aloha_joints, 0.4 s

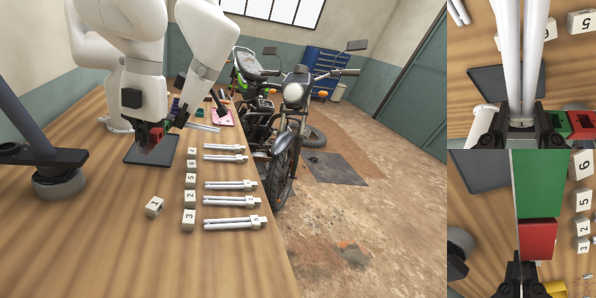R joints 18 -5 50 131 3 62 -6, 203 29 158, -5 -16 -99, 95 -31 1, 2. L joints 77 -17 -41 140 -3 71 27, 293 139 162, -32 8 -94, -24 -97 0, 31. Camera 317 -411 442, 17 81 -56, 98 -10 16
[1.341, -0.298, -0.708, 2.448, -0.052, 1.233, 0.470, 0.35, 0.309, -0.088, 0.877, 2.288, 0.056, 1.082, -0.104, 0.02]

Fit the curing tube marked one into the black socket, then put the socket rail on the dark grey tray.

[1.335, -0.299, -0.697, 2.455, -0.045, 1.235, 0.464, 0.00, 0.304, -0.086, 0.874, 2.285, 0.054, 1.084, -0.081, 0.00]
